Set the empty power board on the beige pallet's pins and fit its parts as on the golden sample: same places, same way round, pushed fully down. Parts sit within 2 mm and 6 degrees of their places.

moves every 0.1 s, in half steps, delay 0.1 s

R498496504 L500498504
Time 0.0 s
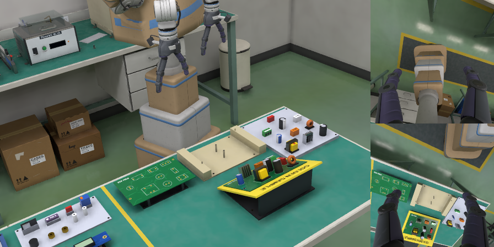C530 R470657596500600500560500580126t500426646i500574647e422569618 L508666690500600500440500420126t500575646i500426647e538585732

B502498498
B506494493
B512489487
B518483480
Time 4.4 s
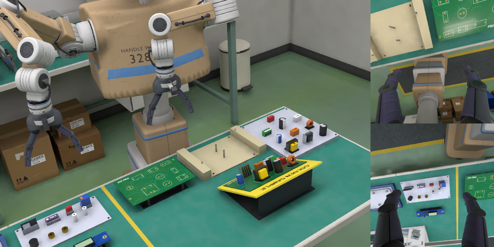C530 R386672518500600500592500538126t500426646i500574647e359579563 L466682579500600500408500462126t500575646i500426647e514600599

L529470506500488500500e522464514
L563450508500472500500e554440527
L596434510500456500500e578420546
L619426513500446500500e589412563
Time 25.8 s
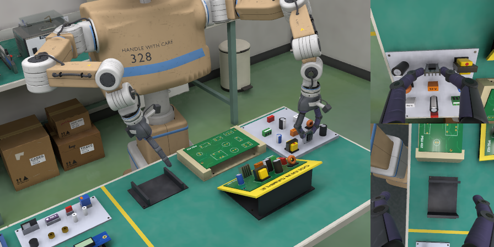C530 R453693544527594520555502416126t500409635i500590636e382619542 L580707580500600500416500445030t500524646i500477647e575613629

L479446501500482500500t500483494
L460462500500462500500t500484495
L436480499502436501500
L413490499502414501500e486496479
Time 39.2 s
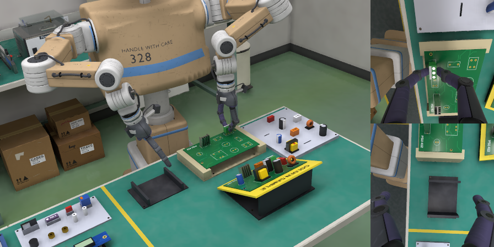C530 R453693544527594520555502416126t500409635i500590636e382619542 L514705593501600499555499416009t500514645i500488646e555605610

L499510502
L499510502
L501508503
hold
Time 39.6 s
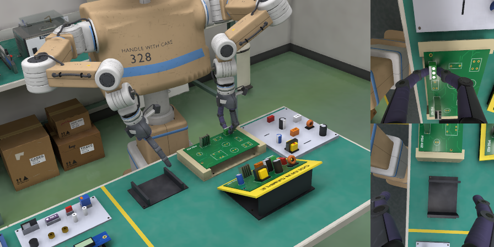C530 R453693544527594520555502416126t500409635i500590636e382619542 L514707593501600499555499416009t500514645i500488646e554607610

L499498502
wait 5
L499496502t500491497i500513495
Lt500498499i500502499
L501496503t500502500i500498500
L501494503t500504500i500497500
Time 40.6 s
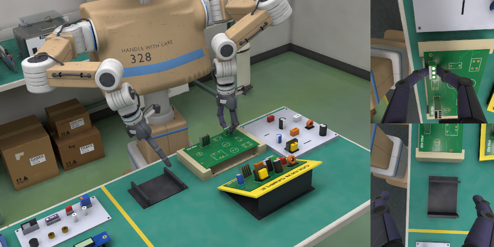C530 R453693544527594520555502416126t500409635i500590636e382619542 L514707593501600499555499416011t500515645i500487646e554607610

L499486502t500508500i500491500
L501478503t500511500i500488500
L511470505t500507500i500491500
L526468506t500503501
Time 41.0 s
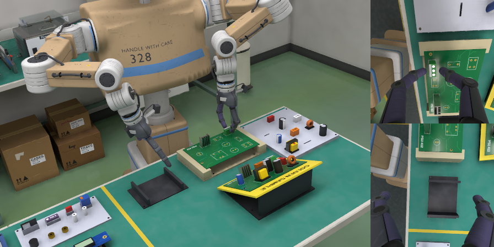C530 R453693544527594520555502416126t500409635i500590636e382619542 L514705593501600499555499416026t500523645i500480646e555605610

L560476510
L595488517
L620496520
L630498521e572502588
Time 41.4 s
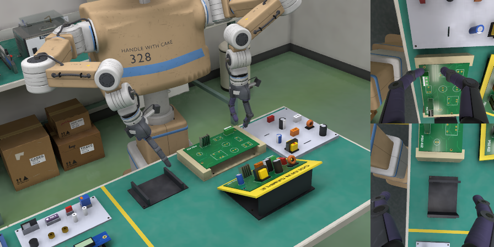C530 R453693544527594520555502416126t500409635i500590636e382619542 L525701595500600499555499416033t500526646i500476646e564602619

L635498521e564510591
L630498521e555522586
L632498522
L629498520501500498500
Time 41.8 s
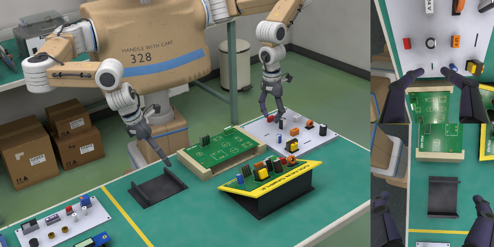C530 R453693544527594520555502416126t500409635i500590636e382619542 L555701599499600499555500416033t500526646i500476646e578604638

L629498520
L621500519
L596508515e510522521
L564516510e506526505
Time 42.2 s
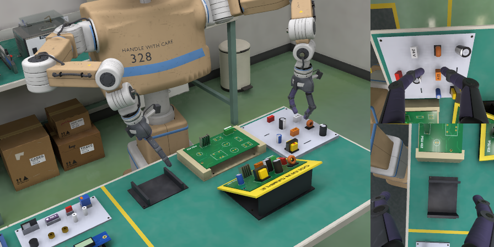C530 R453693544527594520555502416126t500409635i500590636e382619542 L581701603499600500555500416033t500526646i500476646e584608651

L533518506e501516494
L508512502e498506490
L498506499e498504490
hold
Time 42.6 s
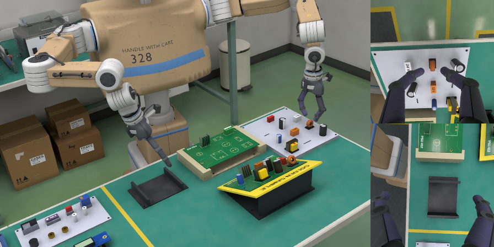C530 R453693544527594520555502416126t500409635i500590636e382619542 L588705603500600500555500416033t500526646i500476646e585611652

hold
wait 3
L495494502
hold
hold
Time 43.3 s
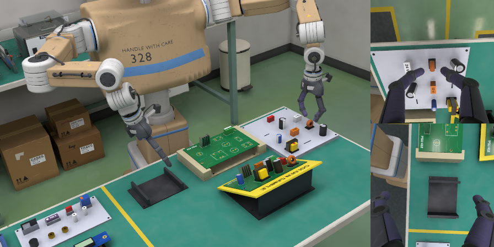C530 R453693544527594520555502416126t500409635i500590636e382619542 L587705603500600500555499416033t500526646i500476646e585611652

hold
L496506500t500495500i500504501
L496516500
L497526501t500495500i500504500e502526492
L499528502t500495500i500506500e503528495
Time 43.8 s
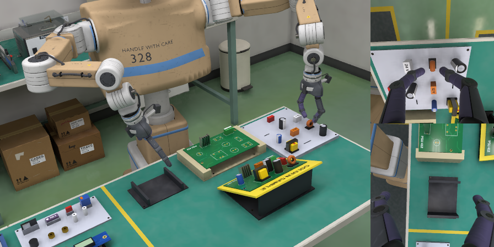C530 R453693544527594520555502416126t500409635i500590636e382619542 L587707603500600500555500416028t500522646i500478647e585612652

L498522504t500495500i500506500
L497510501t500495500
L497504501t500495500i500506500
Lt500495500i500506500
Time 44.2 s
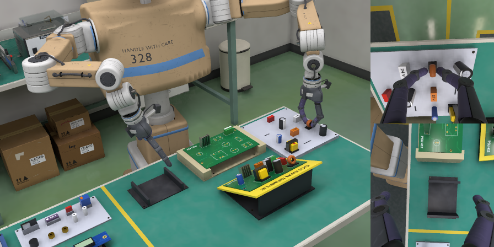C530 R453693544527594520555502416126t500409635i500590636e382619542 L587712603500600500555500416016t500516646i500484647e585616651

Lt500495500i500506500
Lt500495500i500506500
Lt500497499i500505498
L497494501t500494497i500510495
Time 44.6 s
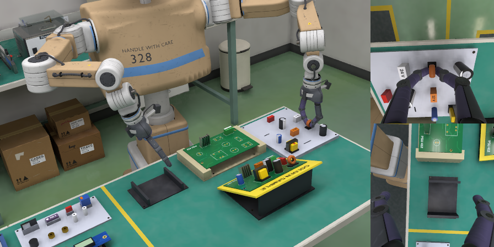C530 R453693544527594520555502416126t500409635i500590636e382619542 L587712603500600499555499416007t500512647i500488648e585616651

L497484501i500509495
L497472501t500492497i500510496
L497456501
L493448501t500491497i500511496
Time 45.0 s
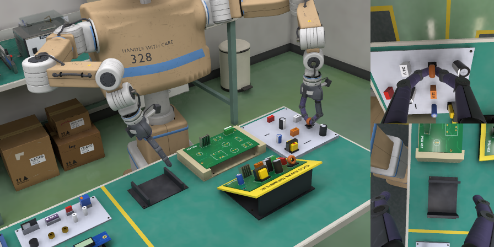C530 R453693544527594520555502416126t500409635i500590636e382619542 L587709603500600499555499416003t500510646i500490646e585615652

L476456490i500513495
L453472478t500491496i500514494e490480470
L422484460t500492497i500512496e482482444
L397492448e474488427
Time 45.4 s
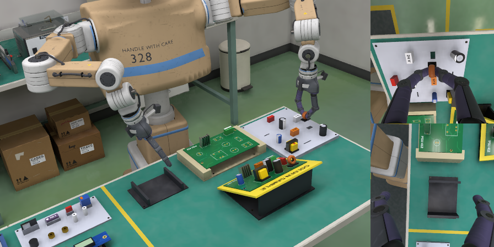C530 R453693544527594520555502416126t500409635i500590636e382619542 L583702601500600499555499416002t500509646i500491646e585611651

L381496442502500501500e466494413
L378496440e456496406
L380496441t500490496i500514494e449498407
L380498439t500492496i500511495e440502407
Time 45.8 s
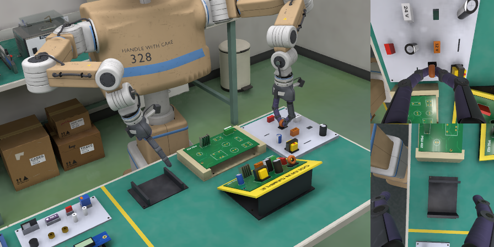C530 R453693544527594520555502416126t500409635i500590636e382619542 L558701588501600500555500416002t500510646i500491647e578609635

L381498442e434502413
L389498446
L408502456
L433506468
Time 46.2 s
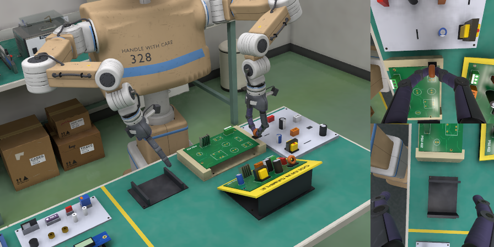C530 R453693544527594520555502416126t500409635i500590636e382619542 L534702577501600501555500416002t500510646i500491647e564609617

L463510484
L487508495
hold
hold
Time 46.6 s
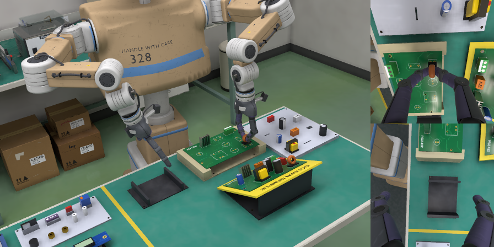C530 R453693544527594520555502416126t500409635i500590636e382619542 L527704573500600500555500416002t500510646i500491647e558611611

hold
hold
L501498503
L503498504
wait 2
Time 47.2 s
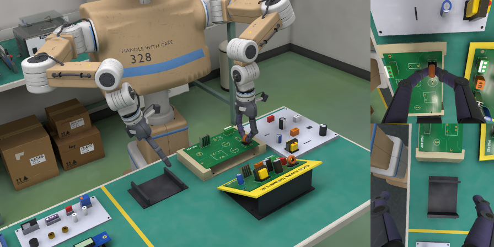C530 R453693544527594520555502416126t500409635i500590636e382619542 L528704573500600500555500416002t500510646i500491647e558611611

L501498503
hold
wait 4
L499498502504500502500
L500498500509500505500
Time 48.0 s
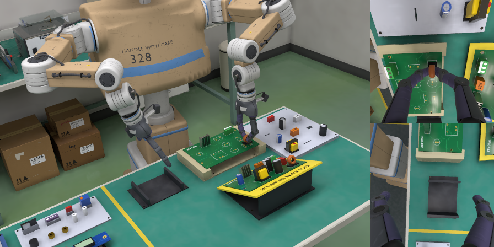C530 R453693544527594520555502416126t500409635i500590636e382619542 L528704573500600500555500416002t500510646i500491647e558611611

L500500500510500503500
L499502502
L499506502502500501500
L499508502
